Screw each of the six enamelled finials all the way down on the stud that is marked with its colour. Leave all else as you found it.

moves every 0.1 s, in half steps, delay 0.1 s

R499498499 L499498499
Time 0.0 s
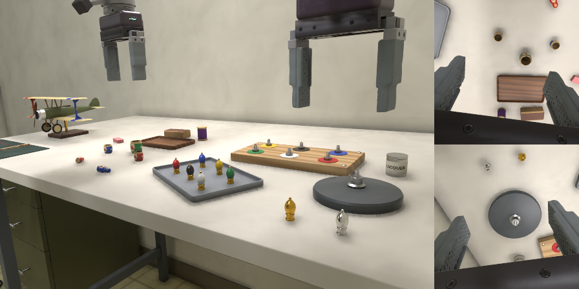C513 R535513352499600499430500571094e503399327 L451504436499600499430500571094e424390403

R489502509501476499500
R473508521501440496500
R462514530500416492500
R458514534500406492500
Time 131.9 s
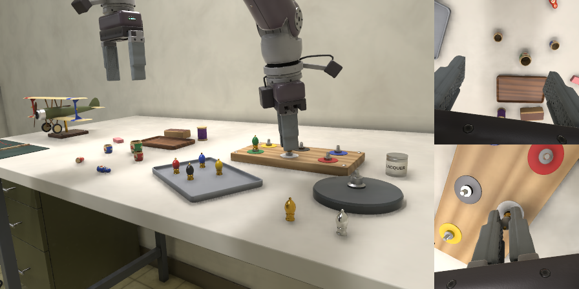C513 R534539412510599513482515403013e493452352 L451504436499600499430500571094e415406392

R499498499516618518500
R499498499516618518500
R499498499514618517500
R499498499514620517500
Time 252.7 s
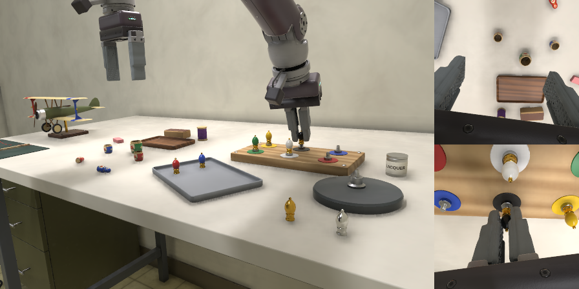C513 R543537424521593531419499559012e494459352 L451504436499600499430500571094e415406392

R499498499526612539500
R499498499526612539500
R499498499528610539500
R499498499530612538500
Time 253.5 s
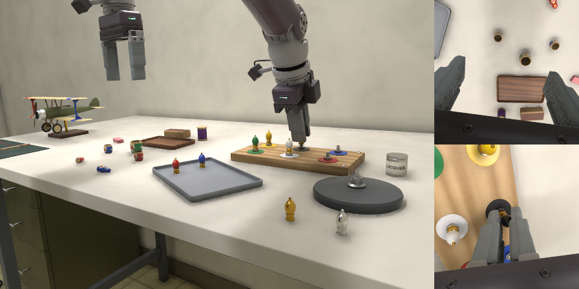C513 R543537424521593530564464568013e494459352 L451504436499600499430500571094e415406392

R499502499527612538500
R499502499526612537500
R499502499524602535500
R499500499514560520500
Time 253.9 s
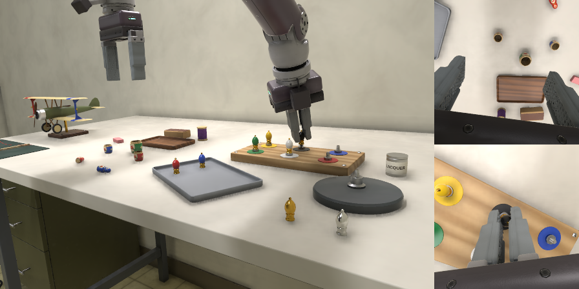C513 R543537424521593531598482489012e494459352 L451504436499600499430500571094e415406392

R499500499503508503512
R499500499490452484500
R499498499480410469500
R500496497476392462500
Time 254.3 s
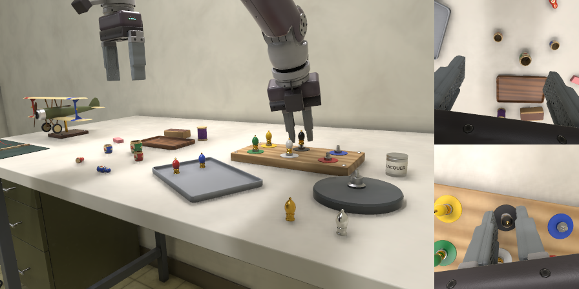C513 R543538424521593531597486478024e494459352 L451504436499600499430500571094e415406392

R499496496474388461500
R499498496473388462500
R499498499474388463500
R499498499476388462500
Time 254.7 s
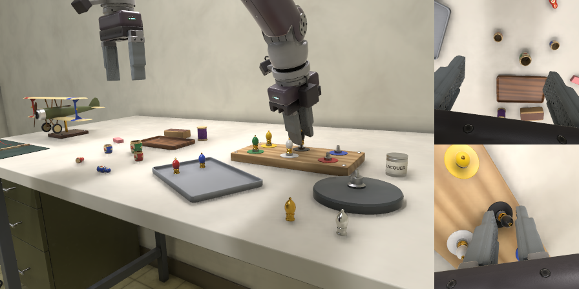C513 R543538424521593531565463566024e494459352 L451504436499600499430500571094e415406392

R499498496476390462500
R499498496474390461500
R500496497474390461500
R499496499476388462500
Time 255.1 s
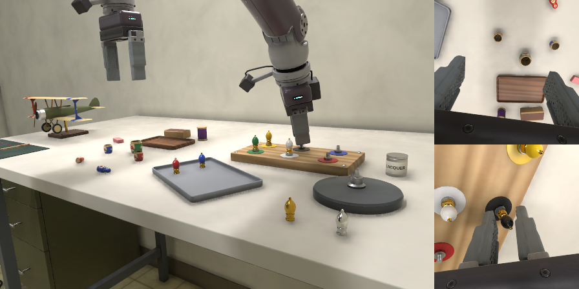C513 R543538424521593531484472595024e494459352 L451504436499600499430500571094e415406392

R497498497474388463500
R499498496474390461500
R499498496474390461500
R499498499474390461500
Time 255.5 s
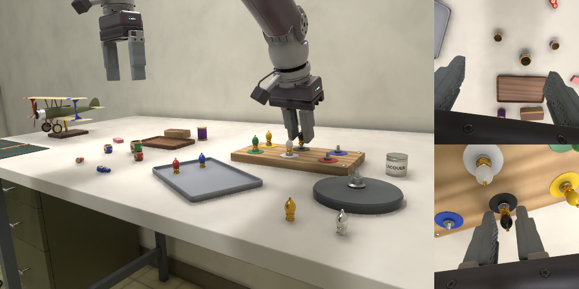C513 R543538424521593531420498560024e494459352 L451504436499600499430500571094e415406392

R499498499474388461500
R500498497476388462500
R499498496476390462500
R499498496474390461500
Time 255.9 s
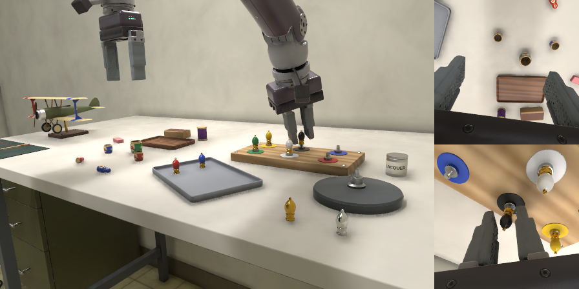C513 R543538424521593531406528480024e494459352 L451504436499600499430500571094e415406392

R499496499474390461500
R499498499474390461500
R500498497474388461500
R499498496476388462500
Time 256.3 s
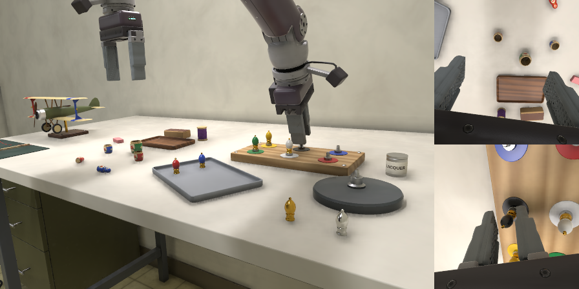C513 R543538424521593531473536411024e494459352 L451504436499600499430500571094e415406392

R499496496476390462500
R499496499474390461500
R499498499477396463500
R499498499486436477500
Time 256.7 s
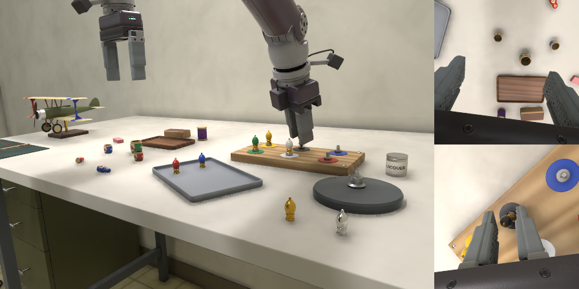C513 R543537424521593531556514419024e494459352 L451504436499600499430500571094e415406392

R500498497494476492500
hold
R499498496
hold
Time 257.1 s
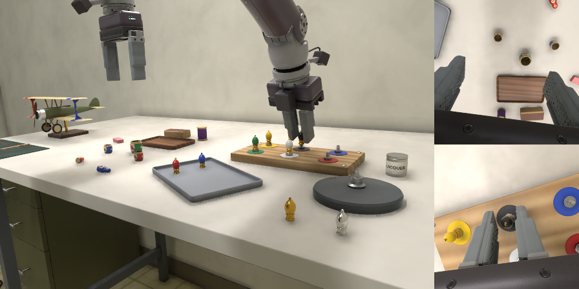C513 R543538424521593531572507431024e494459352 L451504436499600499430500571094e415406392

hold
R499498499501506501476
R500498497504516507500
R499498496513552518500
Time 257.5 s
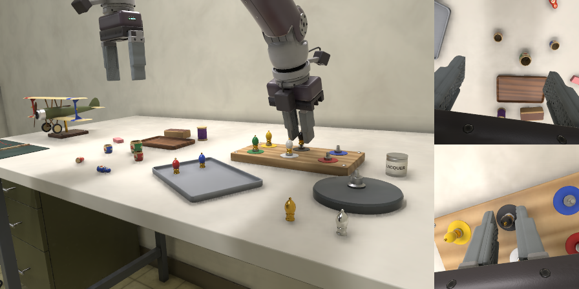C513 R543538424521593531571507430015e494459352 L451504436499600499430500571094e415406392

R497498497521590530500
R497498497526608537500
R497498497526610539500
R497498497527610541500
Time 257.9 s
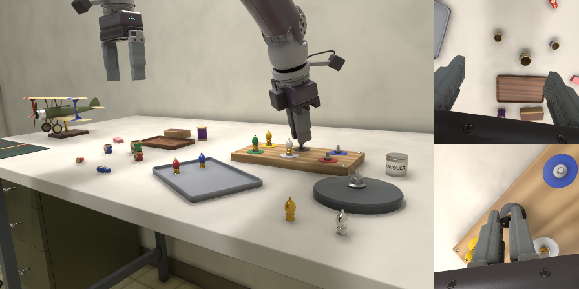C513 R543538424522593531519527406013e494459352 L451504436499600499430500571094e415406392

R499498499528612539500
R499500499528612539500
R499500499527612538500
R499500499527612538500
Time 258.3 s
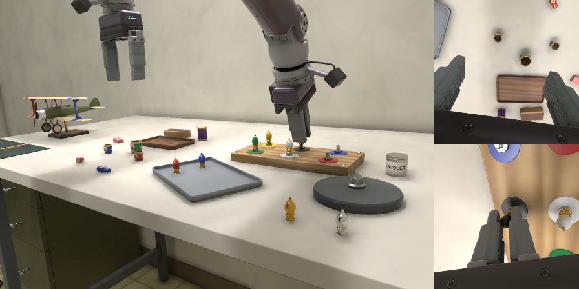C513 R543537424521593530437537432013e494459352 L451504436499600499430500571094e415406392

R499500499526610537500
R500500500527610538500
R500500500527612538500
R500500500527612538500
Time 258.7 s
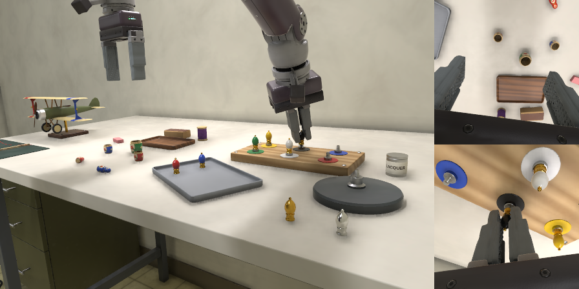C513 R543537424521593531403515521012e494459352 L451504436499600499430500571094e415406392

R500500500526610539500
R500498500526610539500
R500498500527610538500
R500498500527612538500
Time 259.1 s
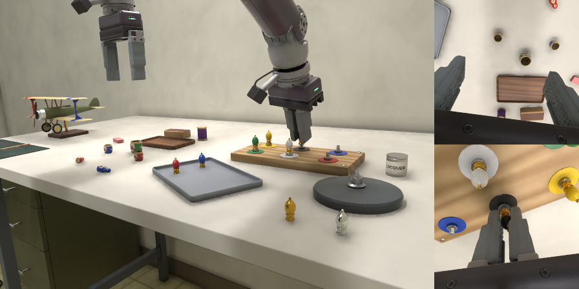C513 R543538424521593530451484586012e494459352 L451504436499600499430500571094e415406392

R499498499527612538500
R500498497530610538500
R500500497530610538500
R500500497527612538500
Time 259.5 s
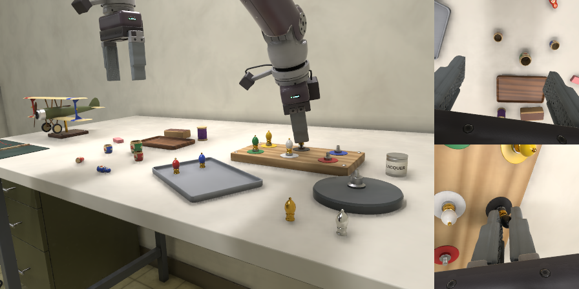C513 R543537424521593530525465590013e494459352 L451504436499600499430500571094e415406392

R500500497527612538500
R499502499527612538500
R499502499527612538500
R500502497526610537500
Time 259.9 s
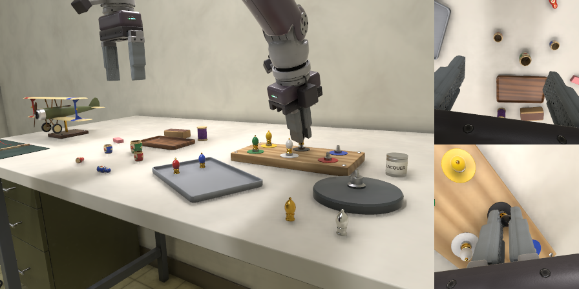C513 R543537424520593531590470532012e495459352 L451504436499600499430500571094e415406392

R499502499523602534500
R499500499513560521500
R499500499503508503512
R499500499490452484500
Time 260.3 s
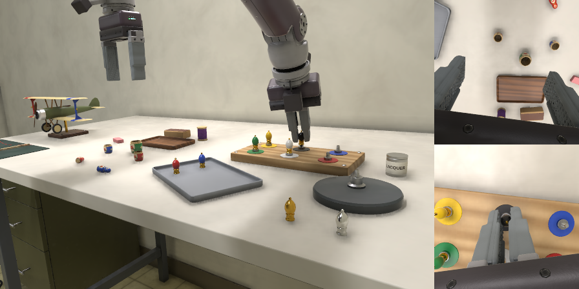C513 R543537424521593531593491464012e494459352 L451504436499600499430500571094e415406392

R499500499480410469500
R500496497476392462500
R499496496474388461500
R497496497474388461500
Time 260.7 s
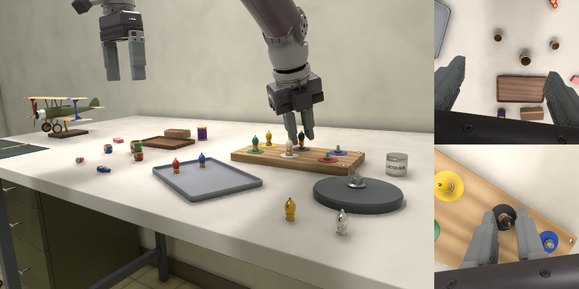C513 R543538424521593531594472519024e494459352 L451504436499600499430500571094e415406392

R499498499476390462500
R500498497474390463500
R500498497473388462500
R499496496474388461500
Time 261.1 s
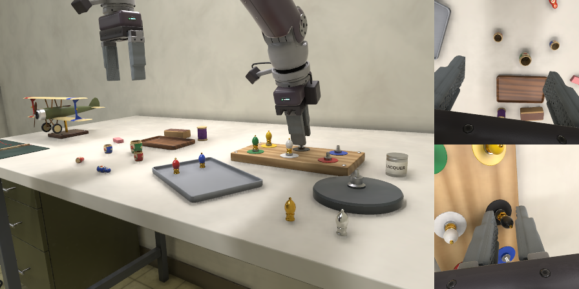C513 R543538424521593531538463585024e494459352 L451504436499600499430500571094e415406392

R499498496476390462500
R499498496476390462500
R499498499474390461500
R499498499474388461500
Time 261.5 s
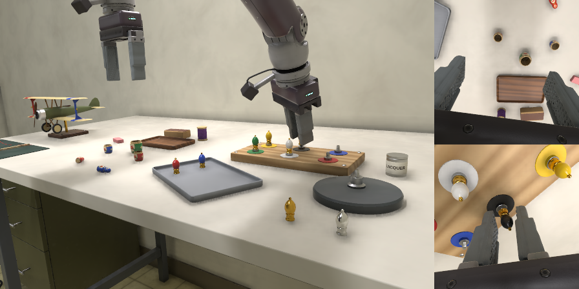C513 R543538424521593531444485581024e494459352 L451504436499600499430500571094e415406392

R497498497473388462500
R499496496474390463500
R500496497476390462500
R500498497474390461500
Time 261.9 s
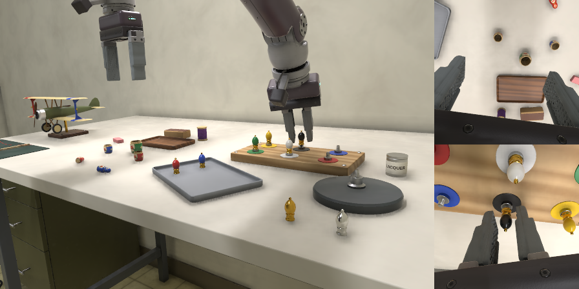C513 R543538424521593531404514523024e494459352 L451504436499600499430500571094e415406392

R499498496474390461500
R497498497476388462500
R499498499476388462500
R500498497474390461500
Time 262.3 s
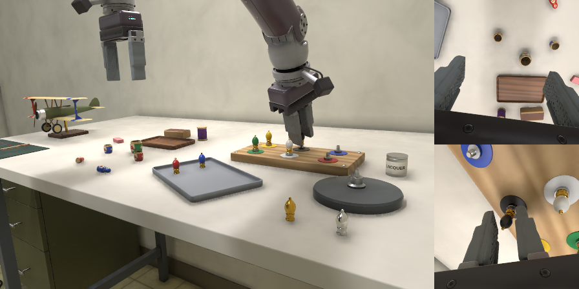C513 R543538424521593531435537434024e494459352 L451504436499600499430500571094e415406392

R500498497474390461500
R497498497476388462500
R497498497476388462500
R500498497476390462500
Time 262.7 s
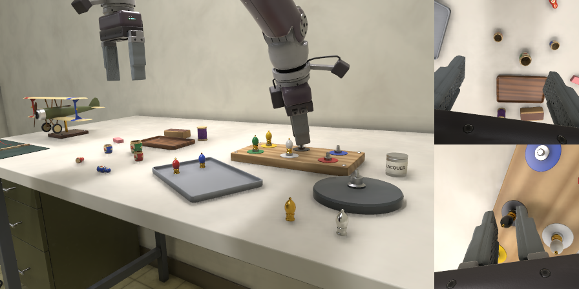C513 R543538424521593531517528405024e494459352 L451504436499600499430500571094e415406392

R500496497477398463500
R499498496486436477500
R497498497494476492500
hold
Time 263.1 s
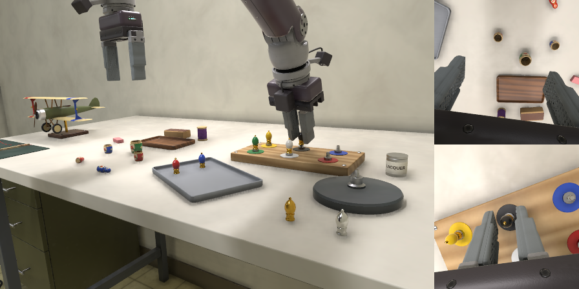C513 R543538424521593531570508429024e494459352 L451504436499600499430500571094e415406392

hold
R500498497503506503476
R500498497506516506500
R499498496513552518500
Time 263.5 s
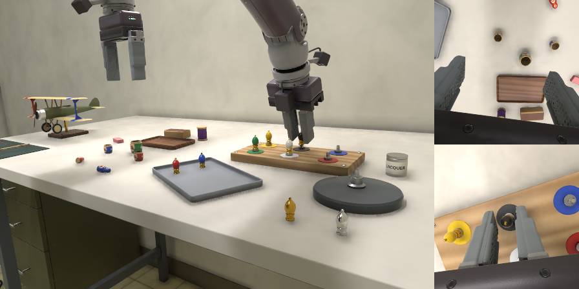C513 R543538424521593531570508430019e494459352 L451504436499600499430500571094e415406392

R497498497520590531500
R497498497524608538500
R499498499527612538500
R499498499527612538500
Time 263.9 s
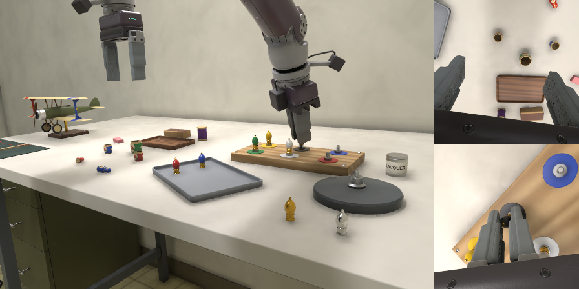C513 R543538424521593530519527405013e494459352 L451504436499600499430500571094e415406392

R499498499528610539500
R499500499528610539500
R499500499527612538500
R499500499527612538500
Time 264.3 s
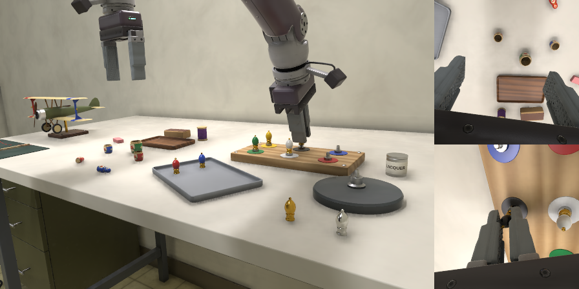C513 R543537424521593530428536440013e494459352 L451504436499600499430500571094e415406392

R499502499527610538500
R499502499527610538500
R499502499524612538500
R499500499524612538500
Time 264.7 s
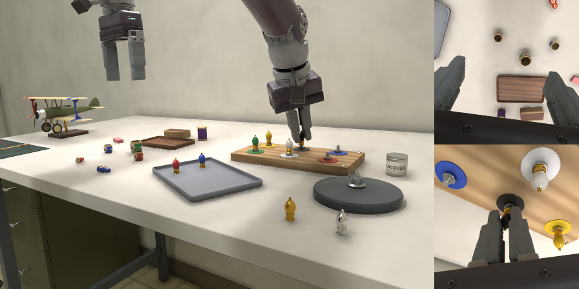C513 R543538424521593531403515521012e494459352 L451504436499600499430500571094e415406392

R499500499527610538500
R500500500527610538500
R500498500526610539500
R500498500527612538500
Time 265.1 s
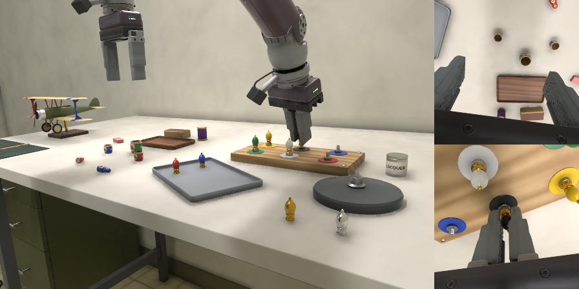C513 R543538424521593530451484586012e494460352 L451504436499600499430500571094e415406392

R501498499530612538500
R500498497530610538500
R500498497528610539500
R500500497527612538500
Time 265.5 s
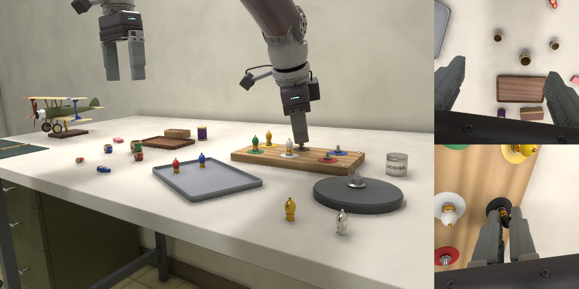C513 R543538424521593530526465590013e494459352 L451504436499600499430500571094e415406392

R499500499527612538500
R499502499526612537500
R500502497526612537500
R500502497526610537500
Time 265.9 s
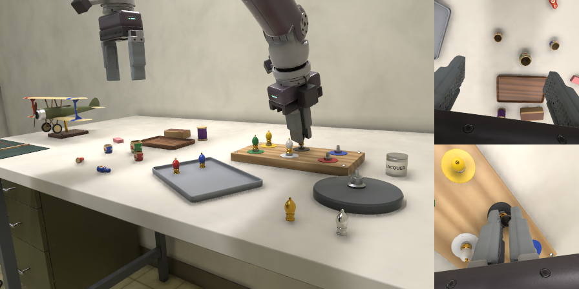C513 R543537424520593531590470531013e495459352 L451504436499600499430500571094e415406392

R500502497524602535500
R499500499514560520500
R499500499503508503512
R499500499489452483500
